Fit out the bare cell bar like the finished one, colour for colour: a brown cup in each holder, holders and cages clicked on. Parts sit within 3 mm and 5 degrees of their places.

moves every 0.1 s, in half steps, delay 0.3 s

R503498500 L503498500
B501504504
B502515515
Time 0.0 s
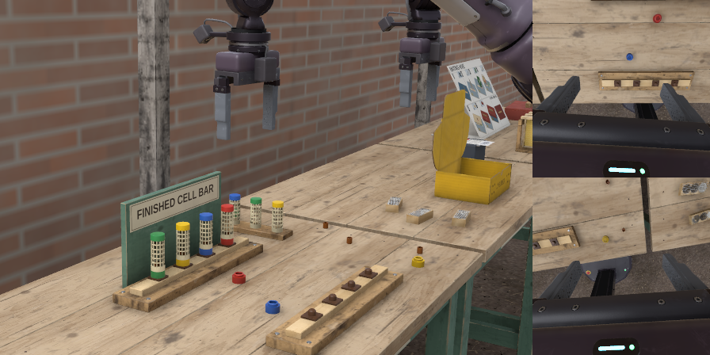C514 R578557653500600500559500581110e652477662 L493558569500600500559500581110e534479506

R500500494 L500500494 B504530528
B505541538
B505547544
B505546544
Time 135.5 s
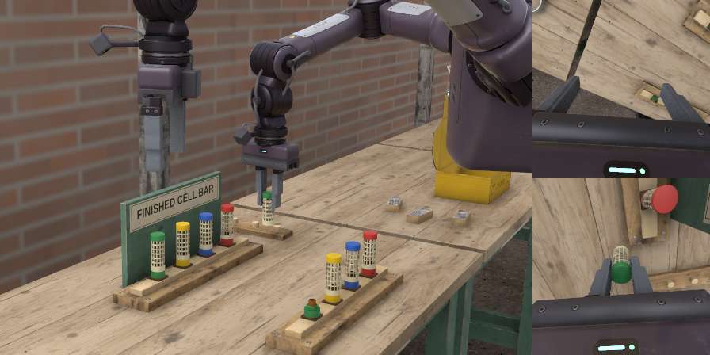C514 R503609640500600500418500557024e556513685 L467558515500600500514500599110e532479479

R522490394e442476430
R522488394e447486429
R521488395e451494424
R521488395e455480414
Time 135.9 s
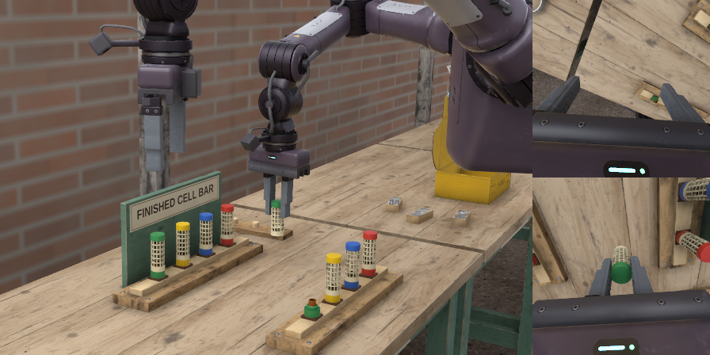C514 R508607617500600500418500557024e545511674 L467558515500600500514500599110e532479479

R521490395e459482410
R521490395e465496410
R521490395e470506410
R521488395e480490403
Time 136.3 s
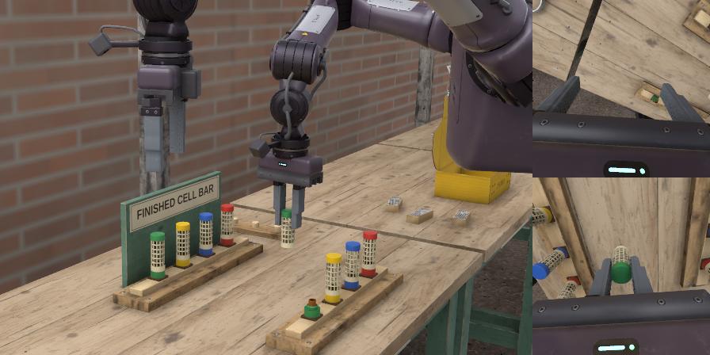C514 R512605593500600500418500557024e534507657 L467558515500600500514500599110e532479479

R521488401e489482405
R519490412e494492414
R516492426e498502431
R513494440e501504442
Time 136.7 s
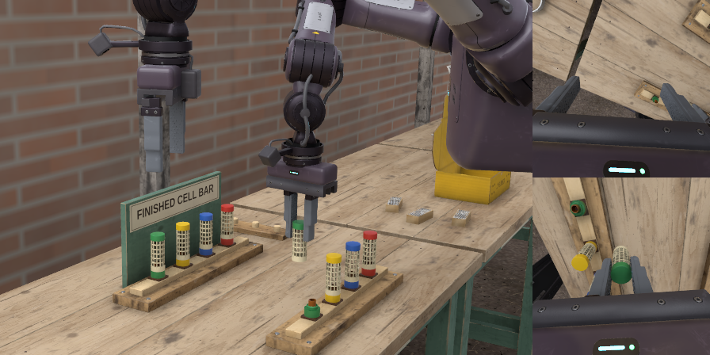C514 R516603569500600500418500557024e527505636 L467558515500600500514500599110e532479479

R511494457
R507494473
R505498489
hold
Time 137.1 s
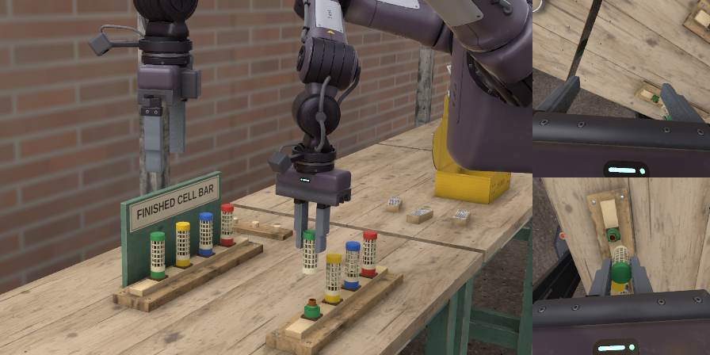C514 R519601551500600500418500557024e526504620 L467558514500600500514500599110e532479479

hold
hold
hold
hold
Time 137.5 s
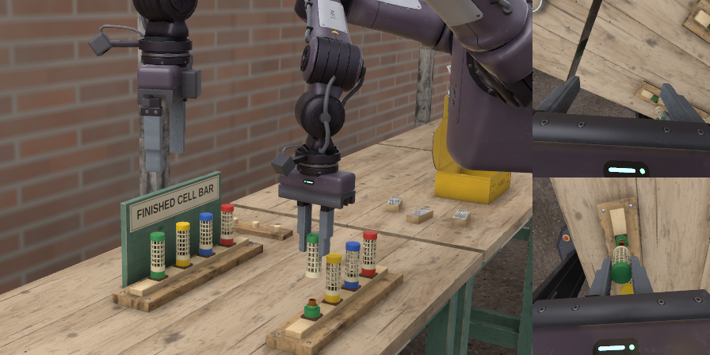C514 R520601547500600500418500557024e527504616 L467558515500600500514500599110e532479479

R501498504
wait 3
R501510499
R500524497
R499532499
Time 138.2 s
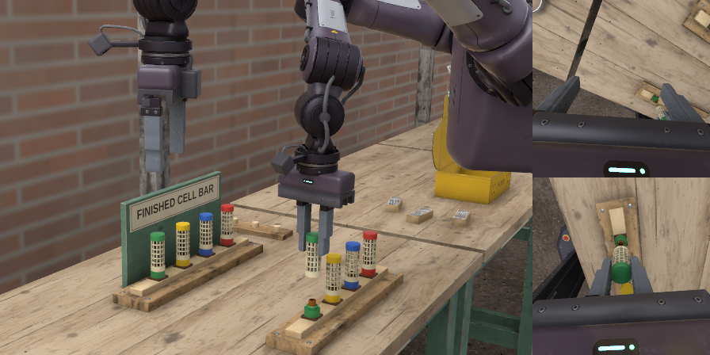C514 R520601548500600500418500557024e527504616 L467558515500600500514500599110e532479479

R501534499
R503532500
R501526501
R501520501
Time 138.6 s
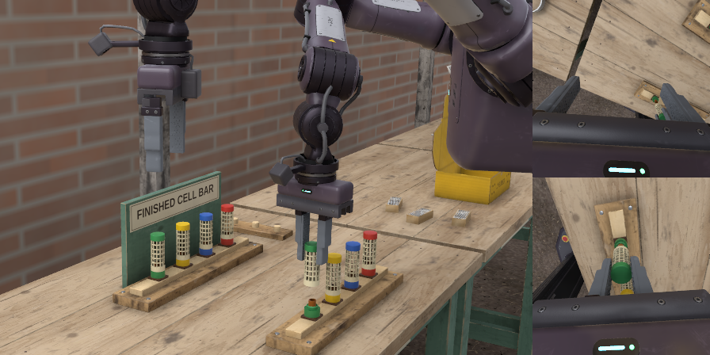C514 R519606547500600500418500557024e526507615 L467558515500600500514500599110e532479479

R503514503
R503514500
R501518501
R501514501
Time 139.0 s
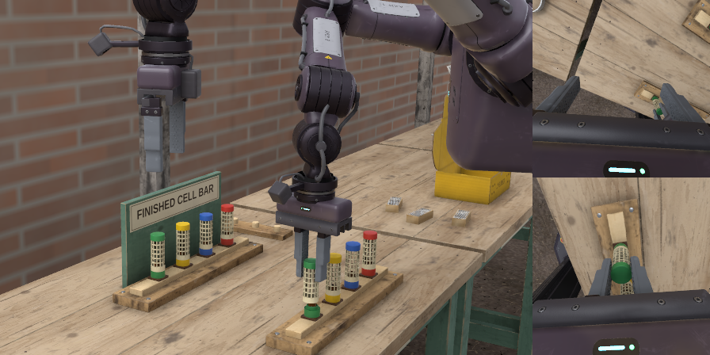C514 R519612547500600500418500557024e526511614 L467558515500600500514500599110e532479479

R501522501
R501530501
R501536504
Re500516494
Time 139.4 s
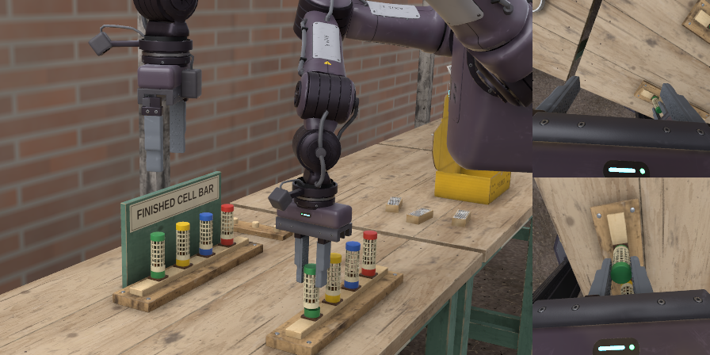C514 R519614547500600500418500557024e526512613 L467558515500600500514500599110e532479479

R506534511
R507534513501500499500
R509532514
R510530515
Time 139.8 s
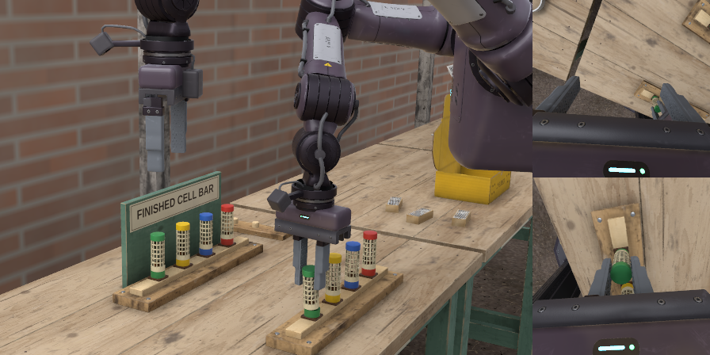C514 R519614546499600499418500557024e526512612 L467558514500600500514500599110e532479479

R510516515
R510504515
R509498514
R506488508
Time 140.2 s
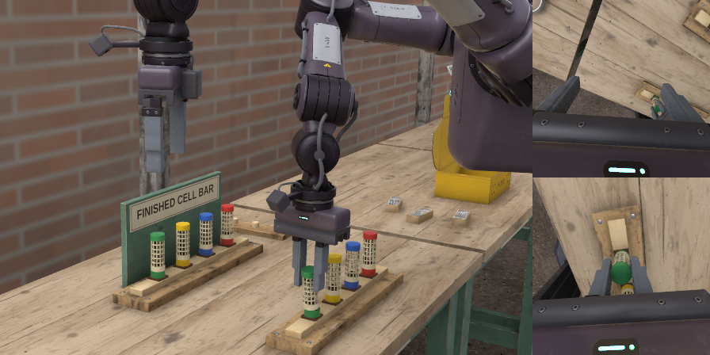C514 R518615545499600499418500557024e526512612 L467558514500600500514500599110e532479479

hold
hold
hold
hold
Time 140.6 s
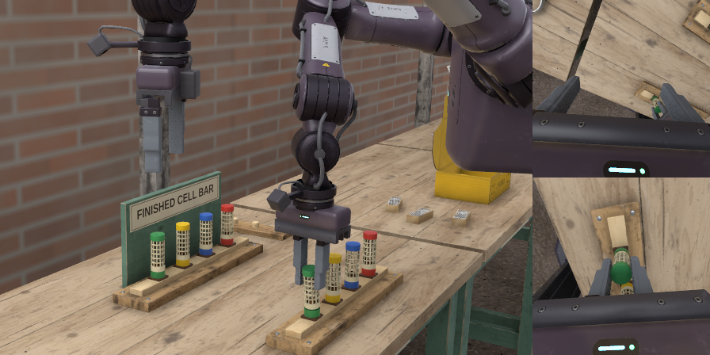C514 R519614546500600499418501557024e526512614 L466558515500600500514500599110e532479479

R500494500496500504500
R500488497490500507500
R501480501485500510500
R504474504483500512500
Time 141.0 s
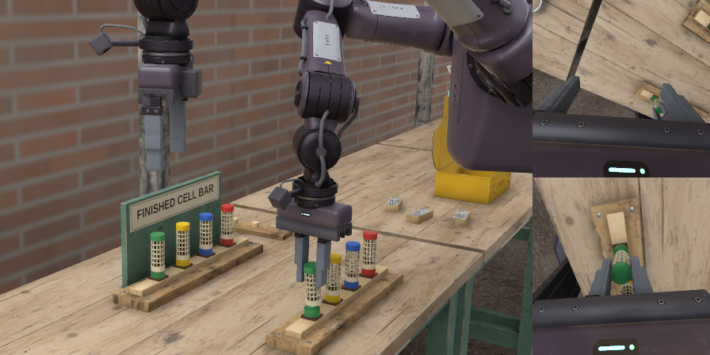C514 R519614547500600500418500557024e526512613 L467558515500600500514500599110e532479479

R506470506486500509500
R504470504493500504500e503480520
R501472501
R503478500
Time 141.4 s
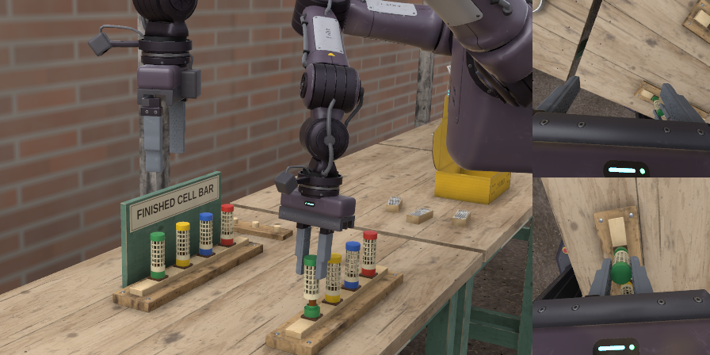C514 R519610547493599490418500557024e525510621 L467558515500600500514500599110e532479479

R504486501
hold
hold
hold
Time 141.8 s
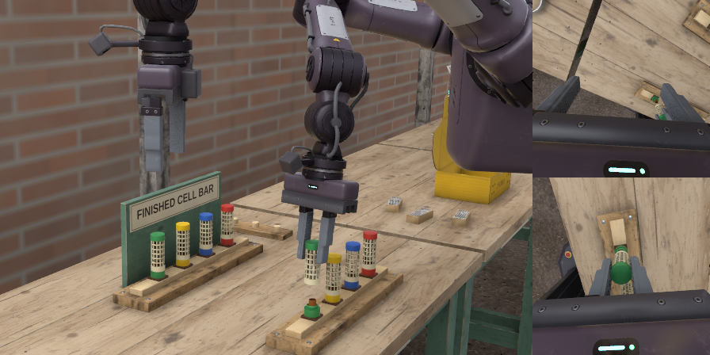C514 R519604547491599487418500557024e526506624 L467558515500600500514500599110e532479479

R501516501
R503534500
R504538501
R500532503
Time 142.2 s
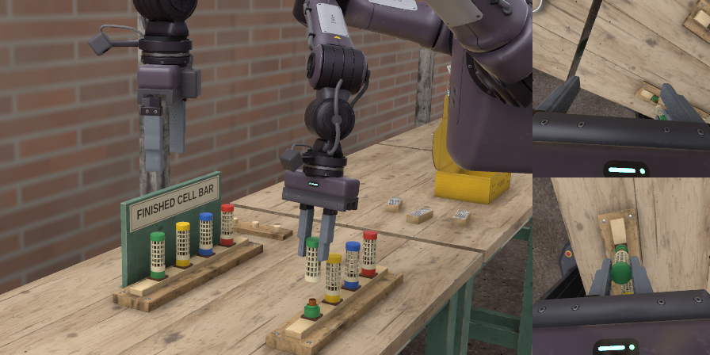C514 R520603547491599487418500557024e526506624 L467558515500600500514500599110e532479479

R501524501
R503518503
R503512503
R503508503
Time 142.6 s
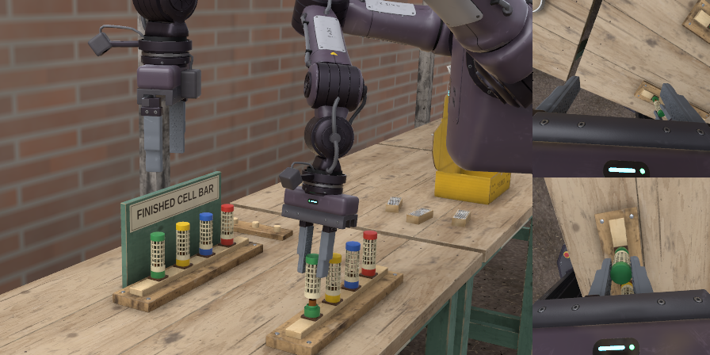C514 R519611547491599488418500557024e525510623 L467558515500600500514500599110e532479479

R503508500
R503506500
R501504501
hold
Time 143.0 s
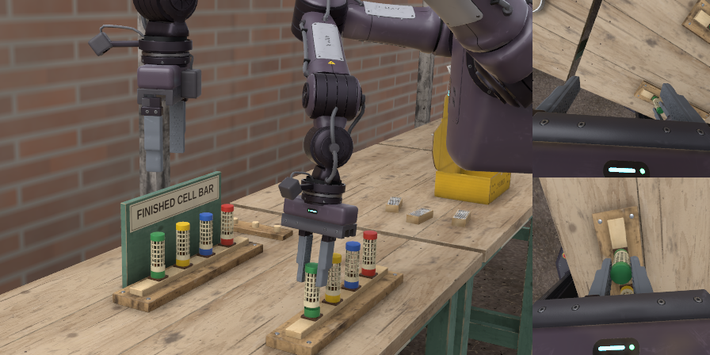C514 R520614547491599487418500557024e525513622 L467558515500600500514500599110e532479479

hold
R501502501500500500514
hold
hold
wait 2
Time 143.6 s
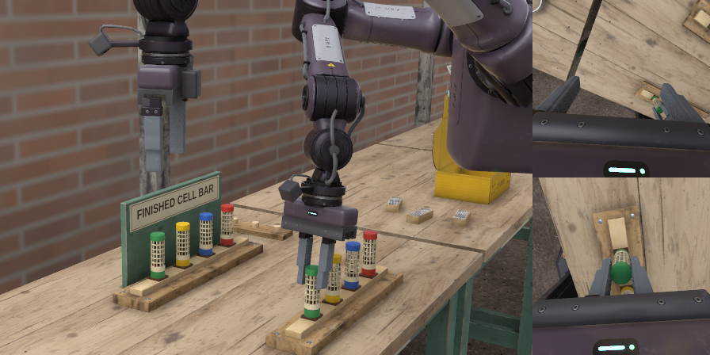C514 R520615547491599487418500557024e525513622 L467558515500600500514500599110e532479479

hold
R503498503504500499500
R504496504514500491500
R504494504518500487500
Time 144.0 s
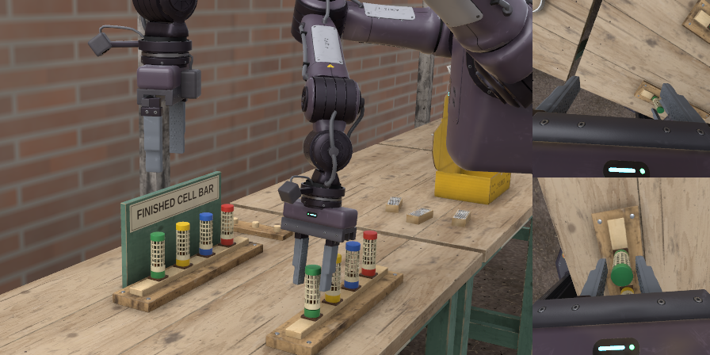C514 R519615547492599488418500557038e525513622 L466558515500600500514500599110e532479479

R503494503515500490500
R503496503508500494500
hold
hold
